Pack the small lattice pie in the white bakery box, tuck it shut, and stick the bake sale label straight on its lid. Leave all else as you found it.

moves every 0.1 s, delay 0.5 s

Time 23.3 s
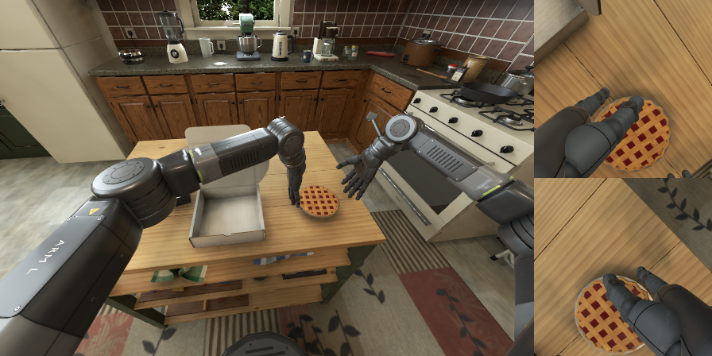C544 R557603360413548492545587521048t568588586i534646594m506656599r477645598l450623582e619570286 L541603357587547518548413494049t569412587i534354593m506343598r477352593l451379585e447562302

hold
hold
L498500498
hold
hold
L499500499
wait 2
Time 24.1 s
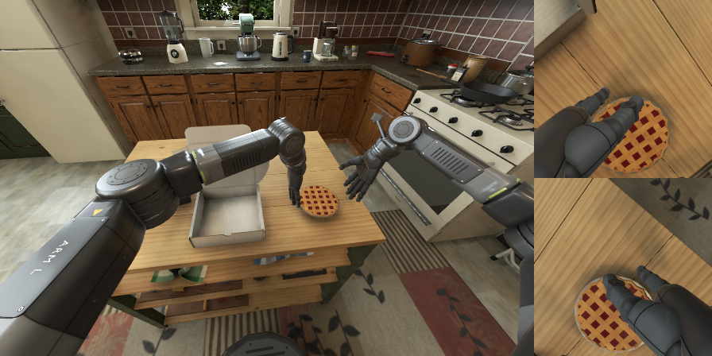C544 R557603360412547495545587518049t568588586i534646593m506657598r478645597l451624582e620570285 L541603357587547518548413494049t569412587i534354593m506343598r477352593l451379585e448562302

R499503499 L500503499
R498506499 L500506500
R497512500 L501512501
R496516501 L502517501
R495519501 L503520501
R495519501 L503519502
R494515500 L505515501
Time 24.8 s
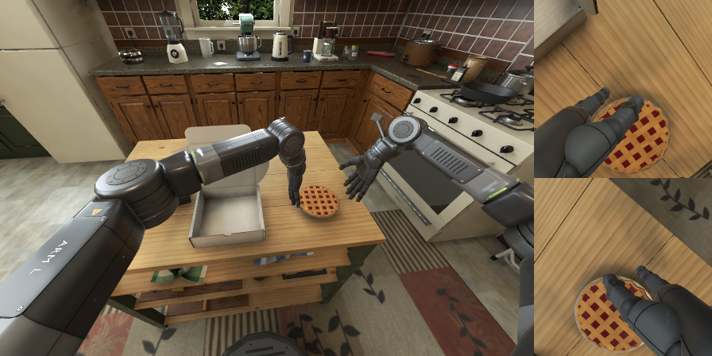C544 R557604360412547495545587518049t568588586i534646593m506657598r478645597l451624582e620571285 L541604357587547518548413494049t569412587i534354593m506343598r477352593l451379585e448563302

R492510499501500500500 L506511501
R492506498 L505506500
R494503498i500498503m500498503r500500499l501498502 L503503500i500502503m500502503r500502503l500500499
R496502499i499493508m500492509r500495505l502494507 L502501499i499507508m500508509r501508509l501504504
Ri499489511m500488512r501492508l502491510 L501501499i498510511m500512512r501511512l502506507
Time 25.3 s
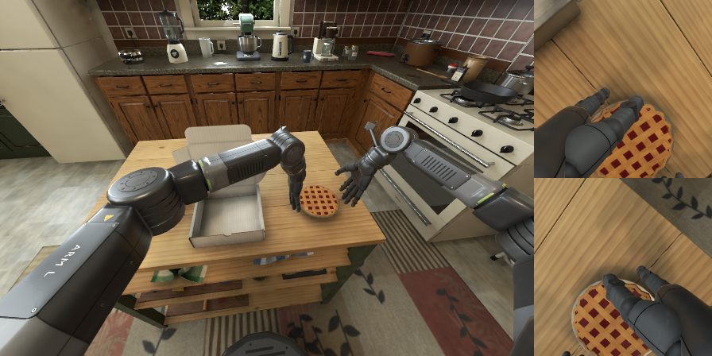C544 R555613360412547495545587518049t568588586i534646593m506657598r478645597l451624582e618574286 L543613359587547518548413494049t569412587i534354593m506343598r477352593l451379585e451568301

R498500499i499490510m500489511r499505493l502490510 L501501499i498510510m500511511r501511511l502505505
R496499498i500500501m500502498l501495504 Li500498497m500496496r500499499l501505504
R494499498i500501499l501496503 L504498498i500499498m500499500r500499499l498495494
Ri500498502m500497503r500503496l500502499 Lt498499499i500499500m500503502l498492492
R496500498t498502500m500493507r500501499l500501499 L502500499t497498499i500502503m500507507r501502502l498493493
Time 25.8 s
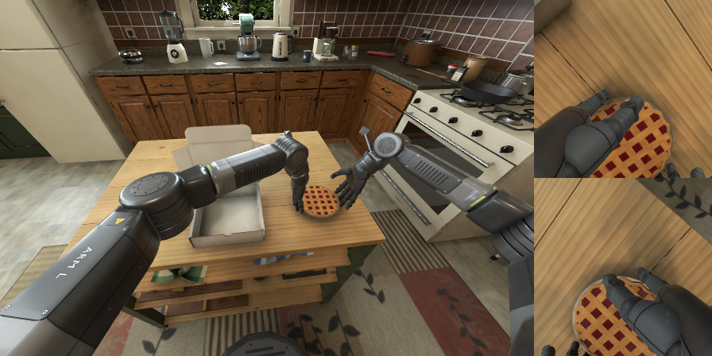C544 R553615360412547495545587519043t568588586i533641600m506651605r478641602l452619587e618575286 L545614359587547518548413494044t569412587i534359599m506348604r478358600l452383590e454569301

Rt496503499i499497503m500493507r500500499 Lt496497499m500505505
R495500498t495504498 L503499498t495496498m501504504r501502502
R494499498 L504499498t495497498i500502502
Rt496502499 Lr500502502
Rt497502499l500500501 Lt498499499l500499498
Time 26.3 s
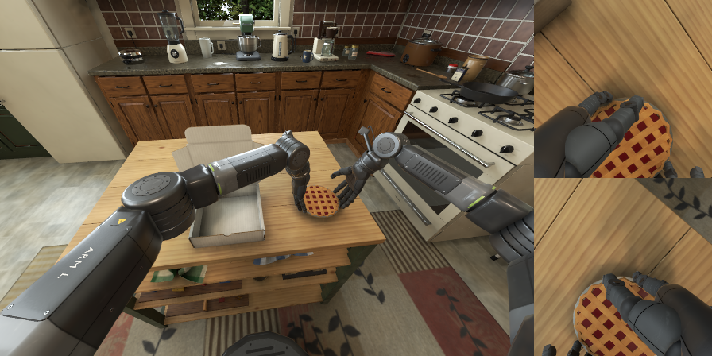C544 R552615360412548495546587519041t568588586i534638603m506649607r477643599l454613594e618575286 L546615360586548518549413494042t567411586i533359600m505350605r478359602l452382590e455569301

Rt497502499
Lt499499500
Ri500499501
Rm499496504
Ri501499500
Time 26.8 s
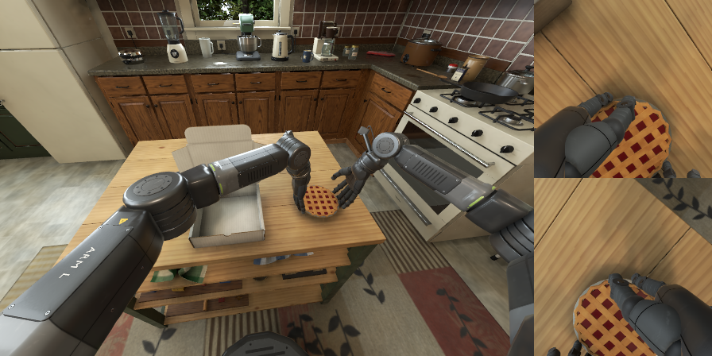C544 R552615360413548495547586519035t561593584i533637604m506648608r478641602l454613593e618575286 L546615359586548518550413494037t561407584i533360600m506350606r478360602l452383590e455568301

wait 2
R496498498 L502497499
R496495498 L502494499m500503503
R496489498 L501489498i501503502
R495484498 L500485497
R490481497 L495481497
R485480496i500501499m500496504 L490479496i500504504r500502502e487486503
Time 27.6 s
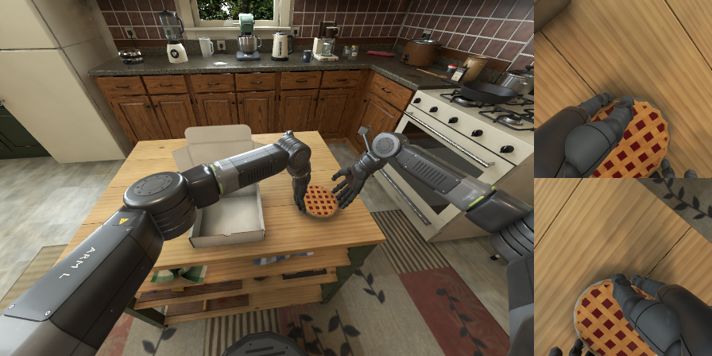C544 R552615360412548495546587519033t560594584i533636605m506647609r478641602l454613594e618575286 L546615359586548518549413494036t560406584i533360600m506350606r478360603l453383591e455568301

R477478494e495492508 L482478495
R472478493m500495504 L476478493i500504504
R468477493 L473477492
R467479492 L472478492
R467480491m500496503 L471480492
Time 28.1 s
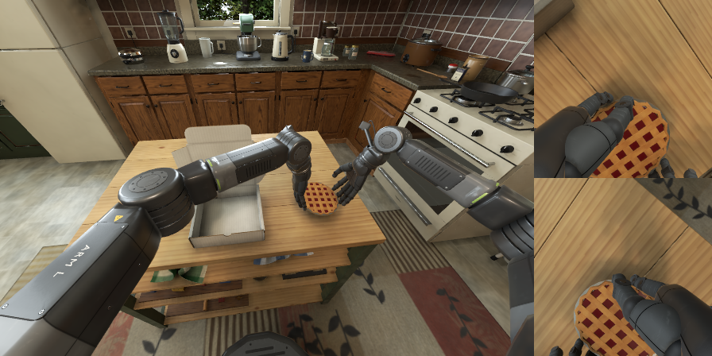C544 R550608360412548495546587519033t560594584i533636605m505648609r478641602l454613594e617573288 L544608359586548518549413494036t560406584i533361601m506351606r478360603l453383591e452564302

R465483491 L469483492
R461487491m500496504 L465487491
R458492490m500495505 L461491490i500503503
R455496489 L458496489e459498489
R453498488e477498518 L457499489e460498487
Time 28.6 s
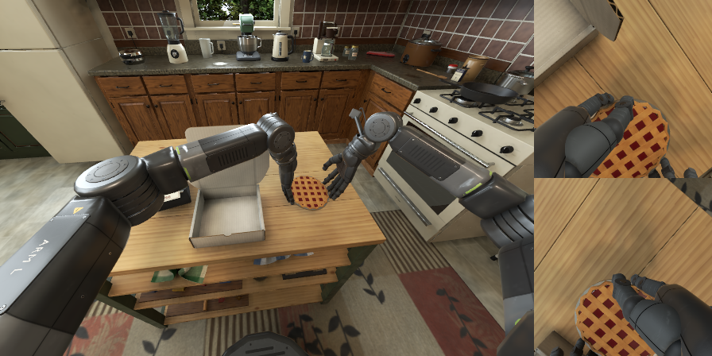C544 R537598357412548495546587519033t560594584i533636605m505647609r478641602l454613594e613570293 L531598356586548518549413494035t560406584i533362602m506351607r478361603l452383591e436560302

R452499488e476498518 L457499489r500502502
R453499489i500500499e473499518 L457499489500500499500
R453500489e471501517 L457500489
R452499488e468499517 L456499489
R452499488 L456499488
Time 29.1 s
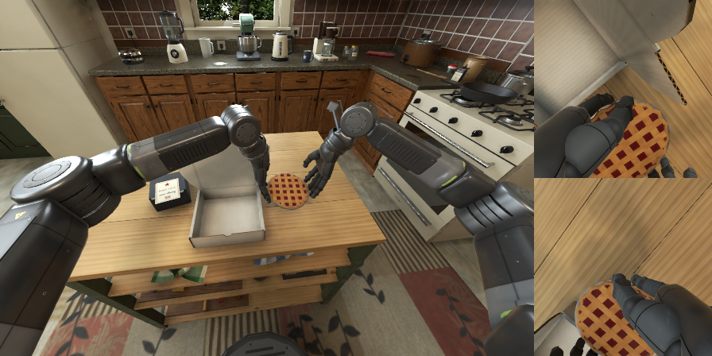C544 R515593352412548495546587519032t560594584i533636605m505646610r478641602l454613594e604570301 L510593351586547518549413494035t560406584i533362602m506351607r478361603l452383591e417559297

R453499488 L457499488
R455499489m501495504 L459500489
R459500490 L463500491
R469499492 L473499493
R479499494m500496503 L483499495
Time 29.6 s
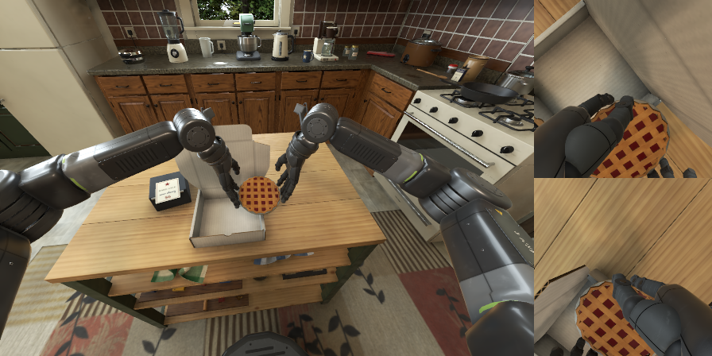C544 R495593347412548495546587519032t560594584i533635606m505646610r478641602l454613594e589570309 L489593347586547519549413495035t560406584i533362602m506351607r478361604l452383590e398560287

R490499496m500496503 L494500496
Rm500496504 Lm499502502
Rm500495504
Ri500502498m500494505
Lm500502502
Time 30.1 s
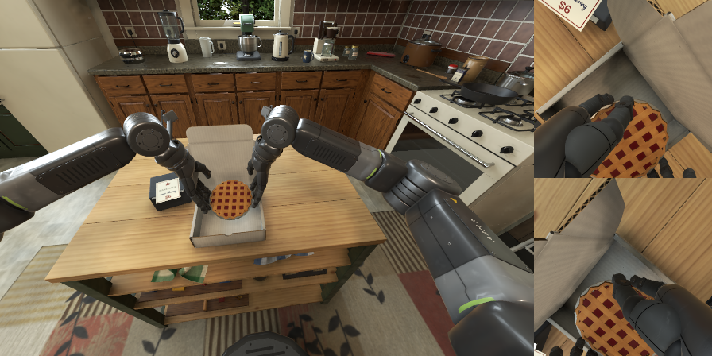C544 R476593343412548495546587519031t560594584i533635606m506645610r478641602l454613594e576570314 L471593343586547519549413495035t560406584i533362602m506351607r478361604l452383590e387561277

Rm500495504 Li501503503
hold
hold
hold
Ri501501499 Li500502502
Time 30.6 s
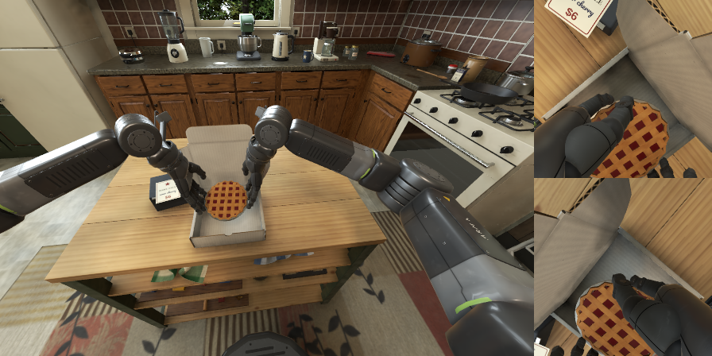C544 R474593343412548495546587519031t560594584i532635606m505645611r478641602l454613594e575570314 L469593342586547519549413495035t560406584i533362602m505351607r478361604l452383590e387561276

hold
Ri500500499 Lm500503503
Ri500499501 Li499502501
Ri500499500
hold
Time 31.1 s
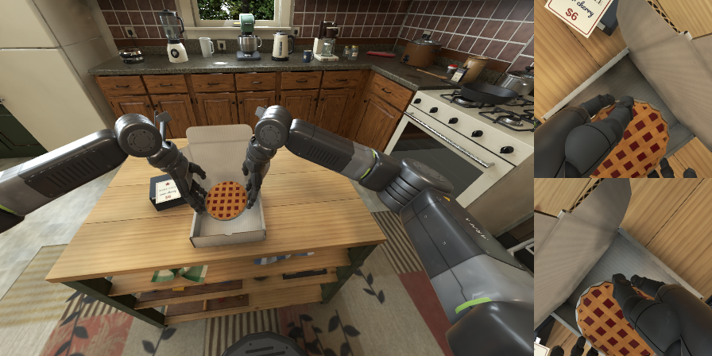C544 R474593343412548495546587519031t560594584i533636605m505644611r478641602l454613594e575570314 L469593342586547519549413495034t560406584i534363603m505351607r478361604l452382590e387561276

Li499503503m501503503
Rm500495505
hold
Ri500501498m500494504
Rm501494504
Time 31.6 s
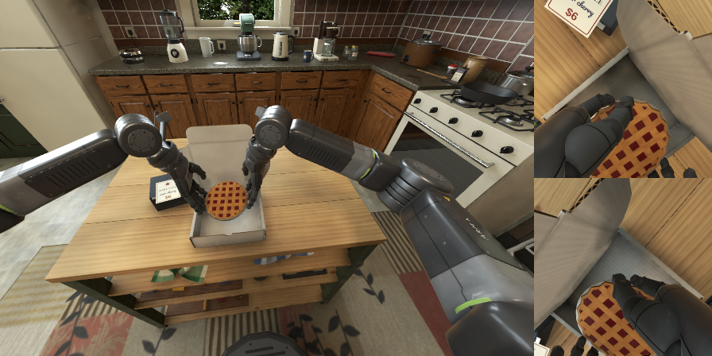C544 R475593343412548495546587519031t560594584i533635606m505644611r478641601l454613594e575570314 L469593342586547519549413495034t560406584i533363603m505351607r478361604l452382590e387561276

hold
Ri499501498m501495504 Li499501501m501504504
Rm500495504 Li499501501r500502502
Lm501505504
Ri500501498
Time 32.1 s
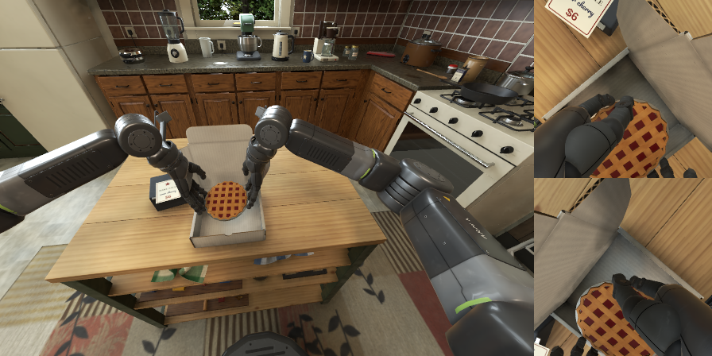C544 R475593343412548495546587519030t560594584i533634607m505643612r478642601l454613594e575570314 L469593342586547519549413495034t560406584i533364604m505351607r478361604l452382589e387561276

hold
Lm501505505
hold
hold
R498503500 L502502500m501506505
R498506501 L502506501
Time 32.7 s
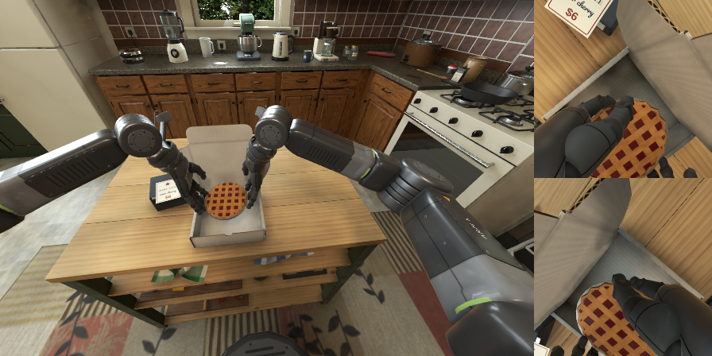C544 R475593343412548495546587519029t560594584i532633607m505642613r478642601l454613594e575570314 L469593342586547518549413495033t560406584i532366606m505351607r478361604l452382589e387561276

R498512502i500502497 L502512503
R498517504 L502517505i499500500m501505505e502504502
R498521504 L502521505m500506506r501502501e502506501
R499522503m500494505 L502522504e502508501
R499522502 L503522502r501503502e501508500
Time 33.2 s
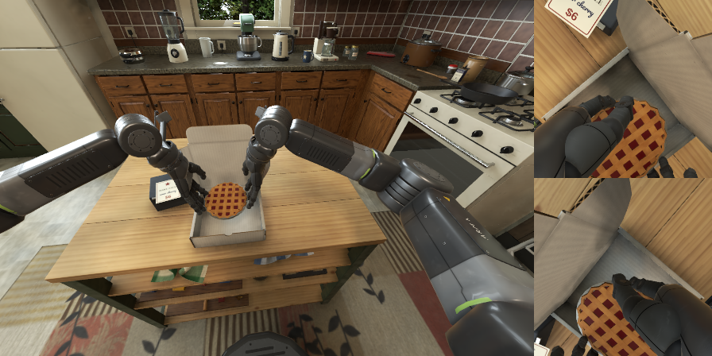C544 R474594343412548495546587519029t560594584i532633608m505643612r478642601l454613594e575571314 L469594342586547518549413495032t560406584i532366606m505352607r478361604l452382589e387562276

R499522500 L503521500i500503503m501505505r501504503
R499519499m501494505e501506498 L503518500r501504504
R499516499 L502516499m501505505
R499513499 L503513499i500501501m500505504r500504504
R498510498m500493505 L503511499
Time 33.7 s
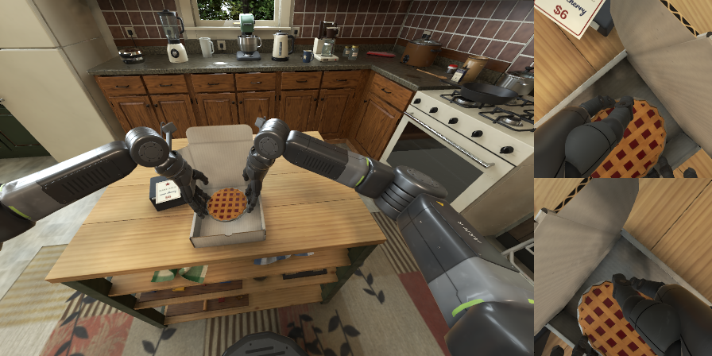C544 R474605346412548495546587519029t560594584i532633608m505644612r478642601l454613594e575576313 L469605345586547518549413495032t560406584i532366606m505352608r478363605l452382589e387566276

R498507498 L503507500i500501500r501503502
R498505498 L503505499l500499498
R499503499t502499501i500506495m500499502r500503496l499503497 L503503499t502501501i500495496m500499500r501499499l499498497
Rt506496502i501511489m500506494r500505494l498508492 Lt506504502i501489490m500494494r500492492l499496494
R499500499t508495503m500510489r499506492l497510489 L502500499t508506502i501488489m500492490r499489488
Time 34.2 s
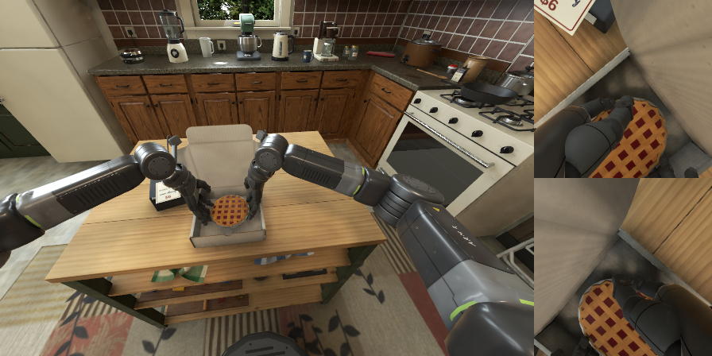C544 R474613346412548495546587519030t560594584i532632608m506645611r477642601l454613594e575579312 L469612345586547518549413494030t560406584i532369609m505354610r478365607l452382589e388569276

R501500499t506495502i501509490m500508490l498507491 Li501487487m500494492r500491490l499495494
Ri501507491m500505494r500504495 L500500499t504503501i500488486m501494492r500495494l499496494
R502500499t501499500i500506492m500502498r500504495 Li500495493m501495492
R502499499i500504494m500500501r500502497 L499500499i500499499m500498497
Ri500502497 L499500499m500500501
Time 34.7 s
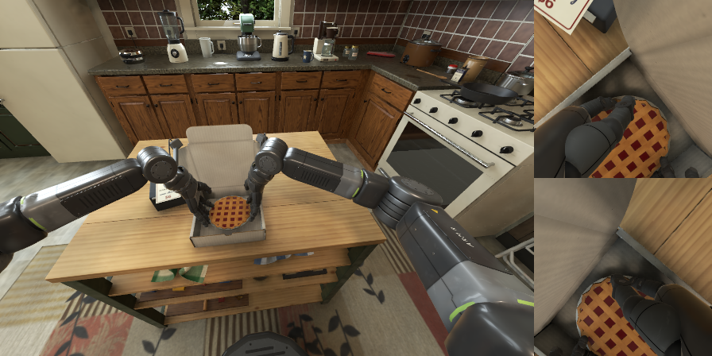C544 R474614346412548495546587519041t566590586i534639602m506654602r477645597l452621586e575580312 L469613345586547519549413494039t565410585i534364604m505347603r477357599l452381588e388569276

Rr500499501 Lr500500501
hold
hold
hold
hold
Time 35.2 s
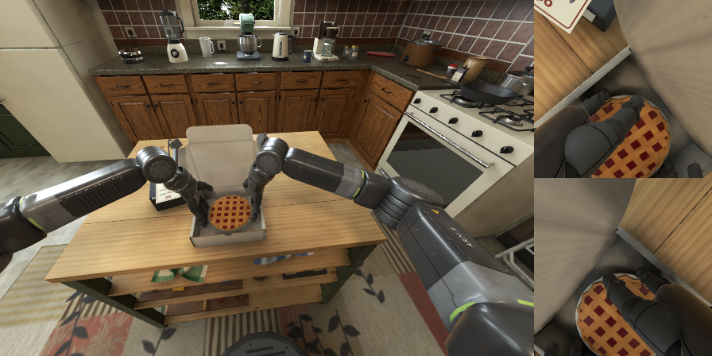C544 R474613346412547495545587519048t569588587i534645595m506658597r477648593l451622585e576580312 L469613345587547518548413494049t569413586i534355594m506343598r477352593l451378585e387570276

R502500499m500501498
L501501500
Rm500502497
Rm500503495
Rm500503494
Rm500502497
R500499499m500501498 L501498499
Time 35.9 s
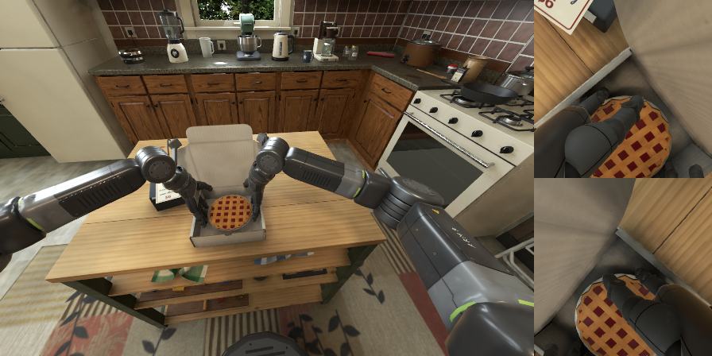C544 R475613346412547495545587519047t569588587i534644596m506656600r477648593l451622585e576579312 L468613345587547518548413494049t569413586i534354593m506343598r477352593l451378585e387570276

R501496499 L501495499
R501490499m500502497 L501490499
R501484499 L500484499
R501477498m500503495 L500477497
R501470496m500502497 L500470495
R505465492m500502498 L498466491
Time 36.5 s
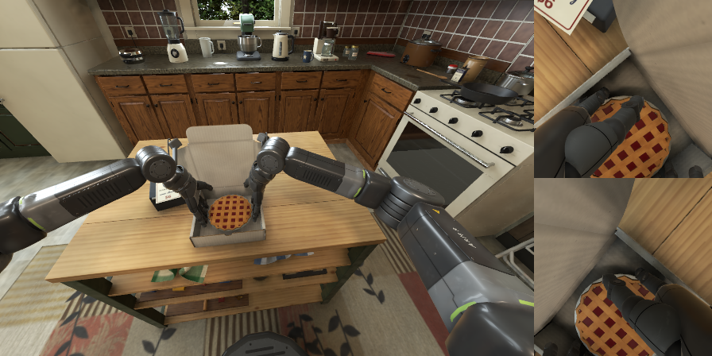C544 R475612346412547495545587519047t569588587i534644596m506655600r477648593l451622585e576579312 L469612345587547518548413494049t569413586i534354593m506343598r477352593l451378585e387569276

R512463487e511478502 L493462485
R523464484 L484463479
R532468481 L475468473e479483475
R532475482 L474475474e480487474
R525483486 L480483481e486491480
